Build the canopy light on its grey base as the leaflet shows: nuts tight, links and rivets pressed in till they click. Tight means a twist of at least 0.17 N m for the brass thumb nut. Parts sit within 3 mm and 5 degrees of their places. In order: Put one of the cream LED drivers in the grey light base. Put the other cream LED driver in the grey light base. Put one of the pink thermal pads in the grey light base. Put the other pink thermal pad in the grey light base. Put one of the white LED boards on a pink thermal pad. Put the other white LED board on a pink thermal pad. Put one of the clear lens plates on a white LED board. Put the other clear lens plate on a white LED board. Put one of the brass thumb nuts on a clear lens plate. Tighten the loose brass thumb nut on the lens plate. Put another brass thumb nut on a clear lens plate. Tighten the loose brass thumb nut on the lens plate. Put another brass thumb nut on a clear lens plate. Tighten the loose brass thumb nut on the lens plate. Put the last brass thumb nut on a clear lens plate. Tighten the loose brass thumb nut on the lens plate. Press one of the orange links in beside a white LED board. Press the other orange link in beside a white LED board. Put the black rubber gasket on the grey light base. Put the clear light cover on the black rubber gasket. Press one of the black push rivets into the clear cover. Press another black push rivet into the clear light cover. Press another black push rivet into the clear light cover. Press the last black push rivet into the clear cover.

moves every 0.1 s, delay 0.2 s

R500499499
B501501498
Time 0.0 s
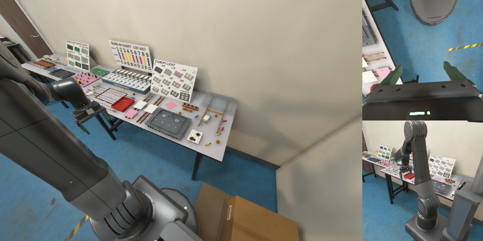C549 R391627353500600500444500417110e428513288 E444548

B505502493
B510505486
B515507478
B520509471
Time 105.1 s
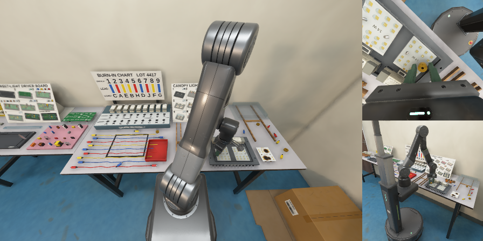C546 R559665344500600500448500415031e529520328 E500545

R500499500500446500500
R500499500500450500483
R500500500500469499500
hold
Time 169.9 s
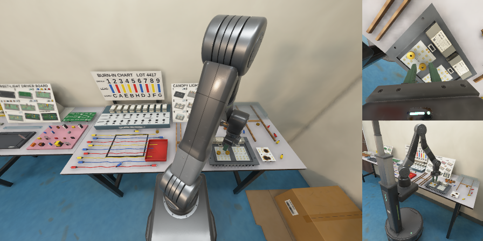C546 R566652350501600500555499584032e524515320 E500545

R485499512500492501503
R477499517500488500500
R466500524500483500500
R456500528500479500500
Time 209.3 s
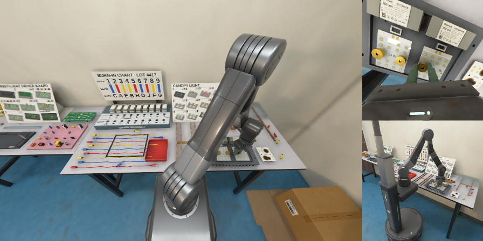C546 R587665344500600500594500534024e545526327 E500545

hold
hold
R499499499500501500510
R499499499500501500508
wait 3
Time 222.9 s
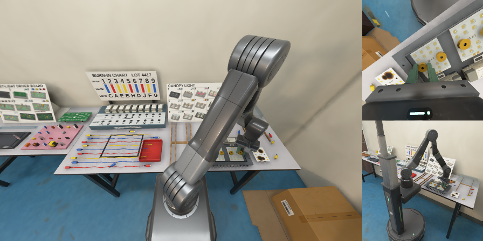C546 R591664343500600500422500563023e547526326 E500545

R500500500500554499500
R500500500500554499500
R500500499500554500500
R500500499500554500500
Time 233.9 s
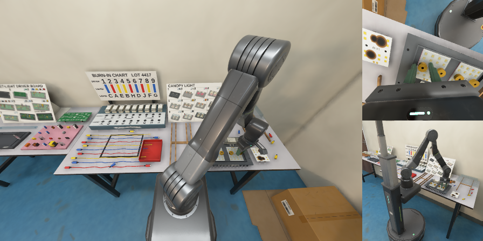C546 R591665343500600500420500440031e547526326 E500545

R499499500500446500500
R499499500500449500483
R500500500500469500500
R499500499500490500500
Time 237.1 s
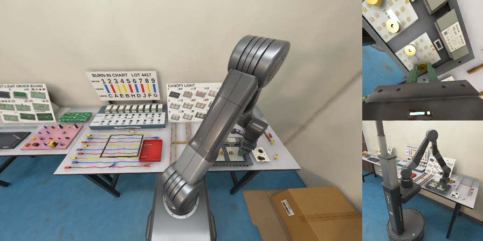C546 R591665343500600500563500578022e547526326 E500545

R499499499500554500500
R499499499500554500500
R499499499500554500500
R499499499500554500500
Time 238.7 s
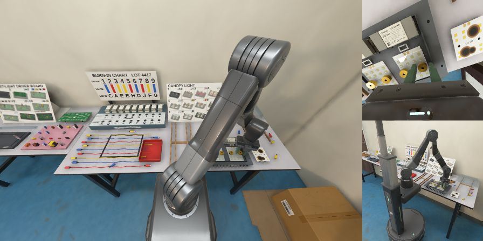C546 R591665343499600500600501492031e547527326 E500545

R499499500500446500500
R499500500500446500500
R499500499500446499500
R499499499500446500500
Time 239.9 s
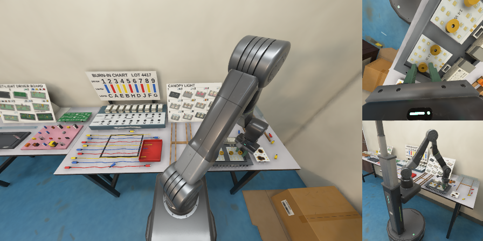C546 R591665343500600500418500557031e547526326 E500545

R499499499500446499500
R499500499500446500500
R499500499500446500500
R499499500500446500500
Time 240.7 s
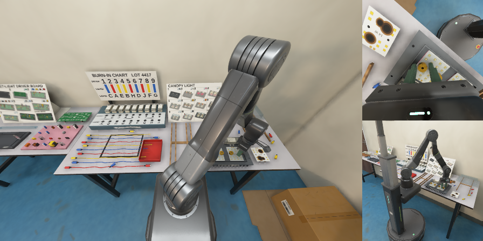C546 R591665343500600500443500418031e547526326 E500545

R499500500501449500483
R500500499500469499500
R500499499500490499500
R499499500
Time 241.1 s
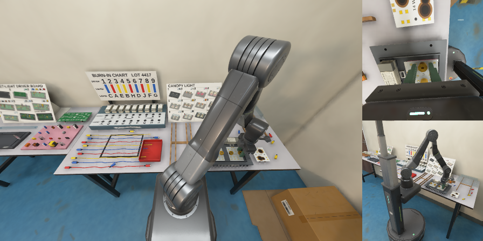C546 R591665343500600500508500400031e547526326 E500545

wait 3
R499499500500500500491
hold
hold
R499500500500523500500
R499500500500547500500
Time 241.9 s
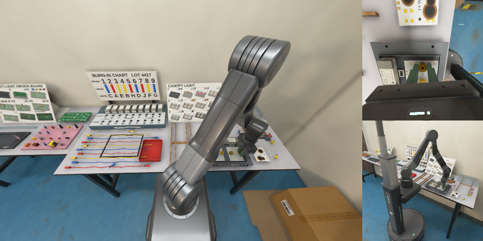C546 R591665343500600500509500400022e547526326 E500545

R499500500500554500500
R499500500500554500500
R499500500500554500500
R499500500500554500500
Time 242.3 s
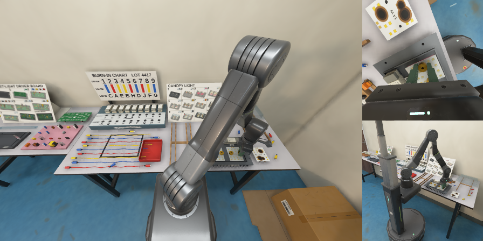C546 R591665343500600500437500422022e547526326 E500545

R499500500500554500500
R499500500500554500500
R499500500501554500500
R499500500501554500500
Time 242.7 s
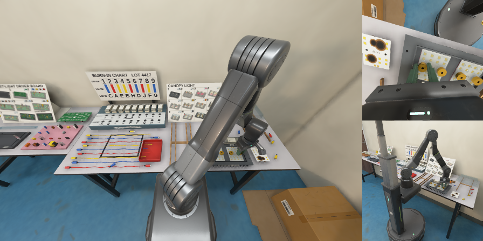C546 R591665343500600500400500495022e547526326 E500545

R499500500500554500500
R499500500500554500500
R500500500500554500500
R500500500500554500500
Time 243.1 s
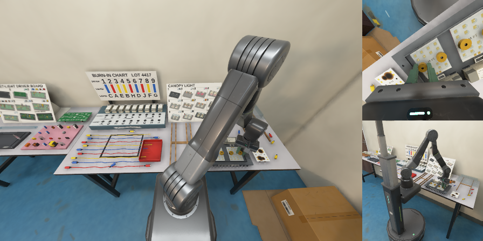C546 R591665343500600500422500563022e547526326 E500545

R500500500500554500500
R500500500501554500500
R500500500500555500500
R500500500500555500500
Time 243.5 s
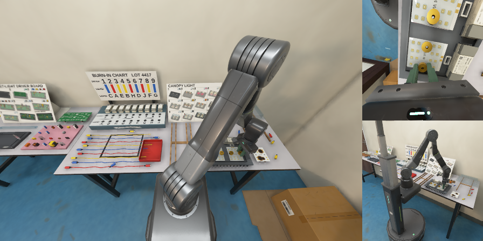C546 R591665343500600500505500600022e547526326 E500545

R500500500500554500500
R500500499500554500500
R500500499500554500500
R499500499500554500500
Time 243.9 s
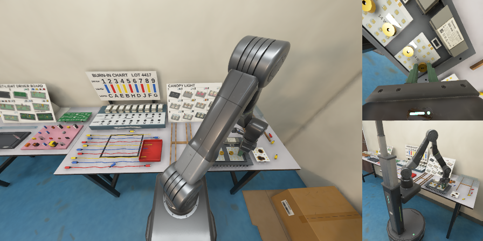C546 R591665343500600500571500571022e547527326 E500545

R499500499500554500500
R499500499500554500500
R499500499500554500500
R499500499500551500510
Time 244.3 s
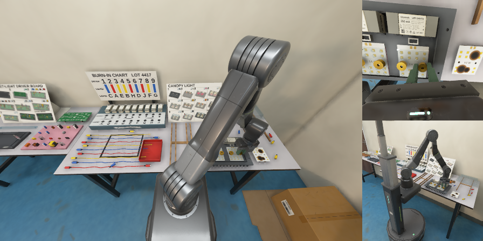C546 R591665343500600500599500485022e547527326 E500545

R499500499500531500509
R499500499500510500500
hold
hold
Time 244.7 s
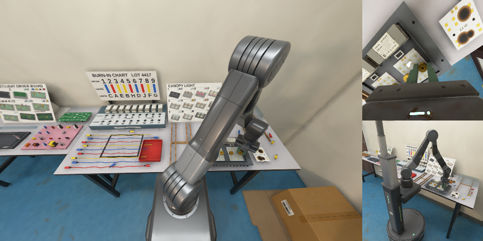C546 R591665343500600500580500440022e547527326 E500545

R499499500
R499499500500496500500
R499499500500477500500
R500499500500456500500
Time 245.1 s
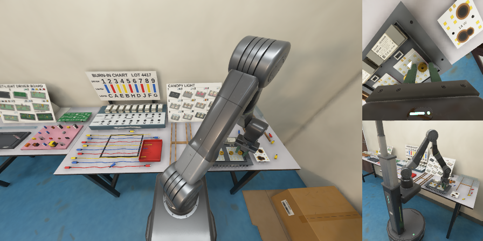C546 R591665343500600500581500441031e547527326 E500545

R500499500500447500500
R499500499500446500500
R499500499501446500500
R499499500501446500500
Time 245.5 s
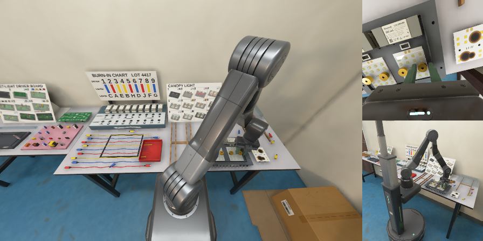C546 R591665343500600500600500503031e547527326 E500545

R499499500500446499500
R499499499500446499500
R499499499500446500500
R499499499500446500500
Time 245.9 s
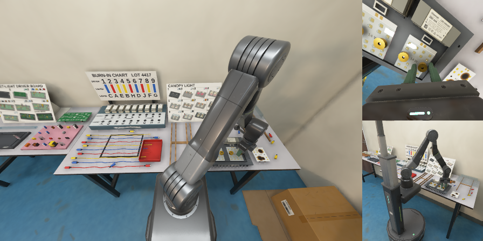C546 R591665343500600500565500576031e547526326 E500545

R499500500500446500500
R499500500500446500500
R500499500500446500500
R500499500500446500500
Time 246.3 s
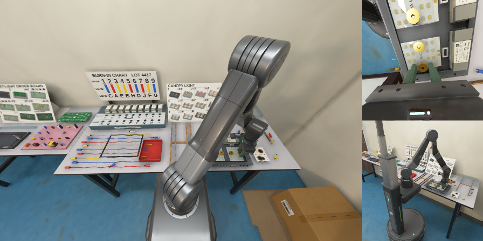C546 R591665343500600500487500599031e547526326 E500545

R499500499500446499500
R499500499500446499500
R499499500500446500500
R499499500500446500500
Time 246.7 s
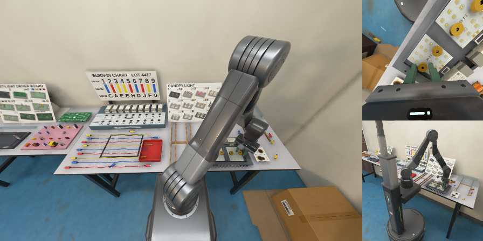C546 R591665343500600500418500557031e547526326 E500545

R499499499500446500500
R499499499500446499500
R499499500500446499500
R499500500500446500500
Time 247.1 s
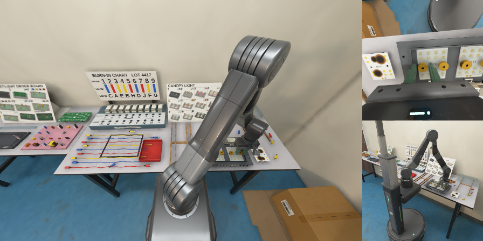C546 R591665343500600501403500477031e547526326 E500545

R499500500500446500500
R500499500500446500500
R499499499500446500500
R499500499500450499483
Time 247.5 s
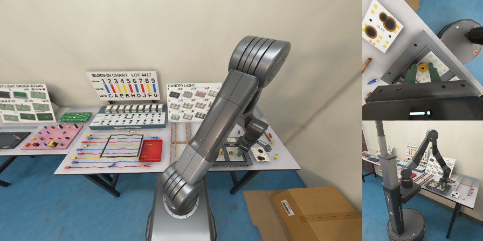C546 R591665343500600500452500412031e547527326 E500545

R499500500500469499500
R499499500500489500500
hold
hold
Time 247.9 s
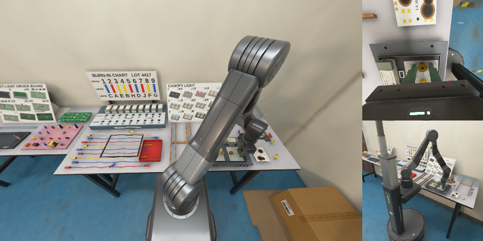C546 R591665343500600500509500400028e547527326 E500545

hold
R500499499501501500491
hold
hold
R500499500500521500500
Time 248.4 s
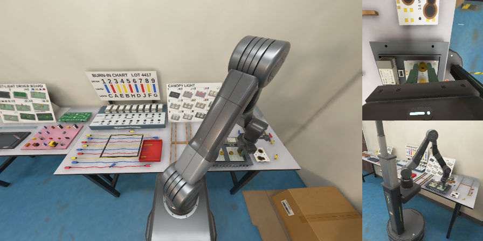C546 R591665343500600500509500400022e547527326 E500545

R500499500500543500500
R500499500500550500500
R500499499500551500500
R500499499500551500500
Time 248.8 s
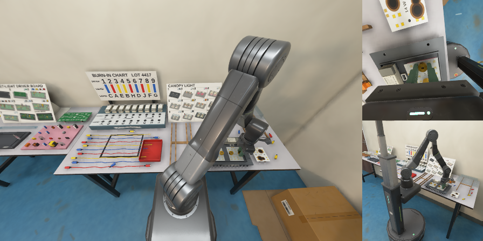C546 R591665343500600500459500409022e548527326 E500545

R500499499500551500500
R499499499500551500500
R499499499500551500500
R499499499500551500500
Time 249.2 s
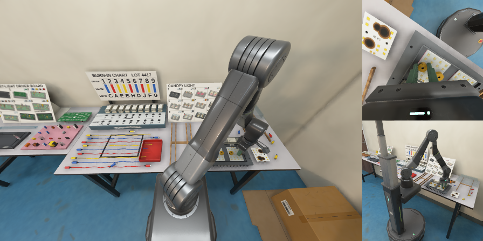C546 R591665343500600501411500455022e547527326 E500545

R499499499500550500500
R499499499500550500500
R499499499500551501500
R499499499500551501500
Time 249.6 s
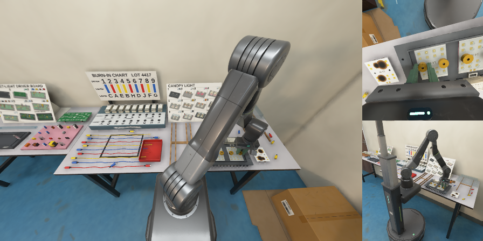C546 R591665343501600500405500531022e547526326 E500545

R499499499500550500500
R499499499500550500500
R499499499500551500500
R499499499500551500500
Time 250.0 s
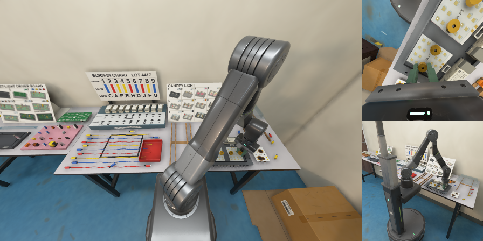C546 R591665343500600500454500589022e547527326 E500545

R499499499500551500500
R499499499500551500500
R499499499500552500500
R499499499500552500500
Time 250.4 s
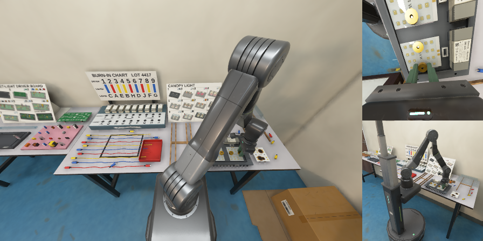C546 R591665343500600500529500596024e547527326 E500545

R499500499500548500500
R499500499500530500500
hold
hold
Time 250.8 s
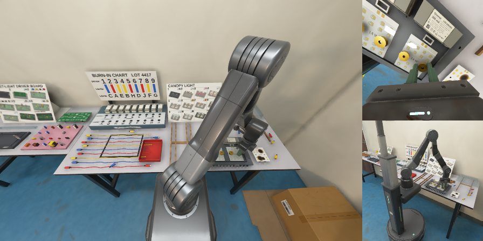C546 R591665343500600500586500551024e547527326 E500545

hold
R499499500500501500510
R499499500500501500508
hold
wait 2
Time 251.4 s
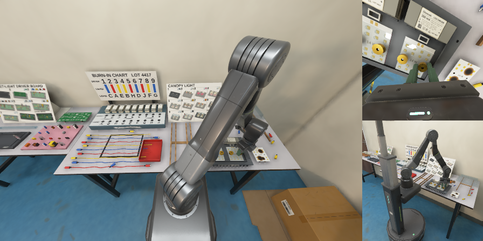C546 R591665343500600500587500550031e547527326 E500545

hold
hold
hold
R499488500500498500500
R498477503500495500500
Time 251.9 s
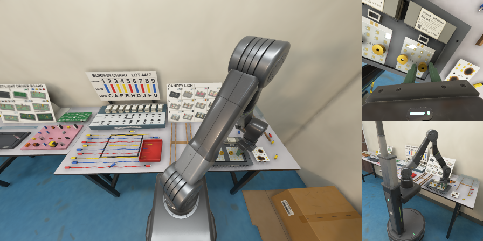C546 R591665343500600500587501550032e547527326 E500545

R496477510500487500500
R495482517500477500500
R495487521500471500500
R495491524500468500500
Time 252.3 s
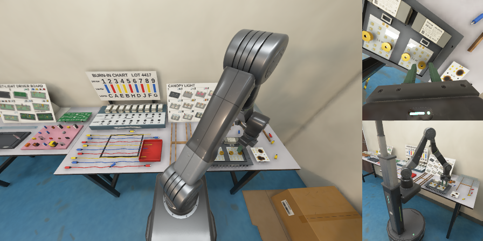C546 R590656348500600500575500567032e541523324 E500545

R493494526500465500500
R493495528500463500500
R493496529500461500500
R493497530501460500500
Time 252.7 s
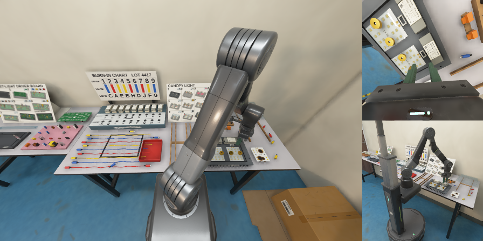C546 R588653359500600499530501595032e538523328 E500545

R493498526501465500500
R494499520500472500500
R495499516500478500500
R496499516500479500500
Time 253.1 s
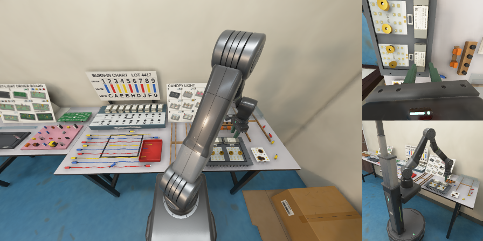C546 R585653371500600500477500597032e536525333 E500545

R495500522501470500500
R493501529501460500503
R491501533500456500500
R491503534500454500500
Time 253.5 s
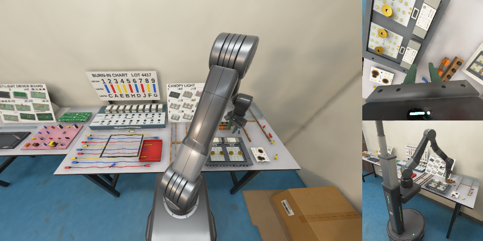C546 R583653381500600500435500576032e535527338 E500545

R492506535500454500500
R492509533500456500500
R494513524501466500500
R496516514501479500500
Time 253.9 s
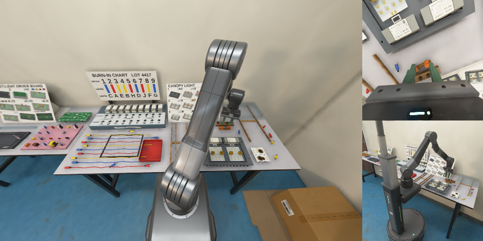C546 R580656397500600499401500517035e534533347 E500545

R498510506501490500500
hold
R499499499
hold
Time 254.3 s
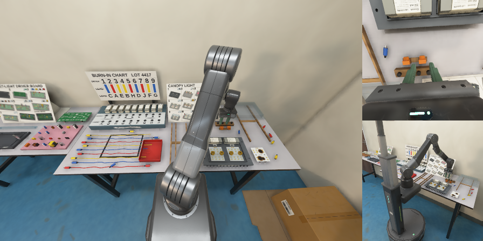C546 R579661401500600500400500496035e535537351 E500545

R499501499
R499508500
R499516501500500499500
R500520502
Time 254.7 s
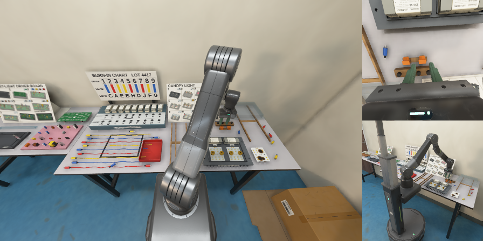C546 R579662401500600500400500497035e536538352 E500545

R500520501
R500517500500500500500
R499513499
R499506499
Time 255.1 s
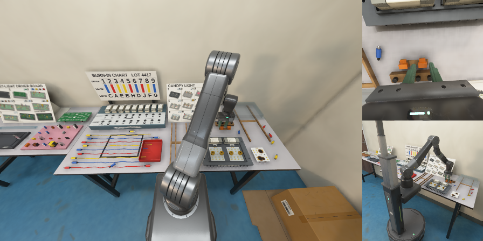C546 R579671402500600500400500497035e537543357 E500545

hold
hold
R499499500500500500479
hold
hold
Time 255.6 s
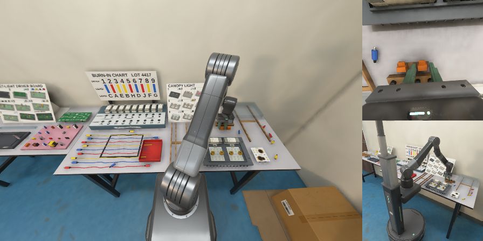C546 R579673402500600500400500497035e538544357 E500545

hold
hold
hold
hold
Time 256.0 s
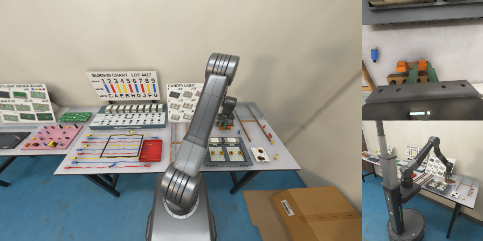C546 R579673402500600500400500497023e538544357 E500545

hold
R499487499
R498473497
R493460488
R488454477
R481461464500501500500
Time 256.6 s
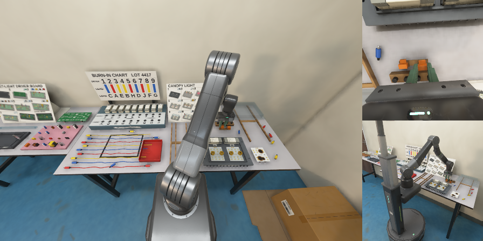C546 R578665401500600500400500497023e535537351 E500545

R477476456
R480488463
R485496473499501500500
R489499479
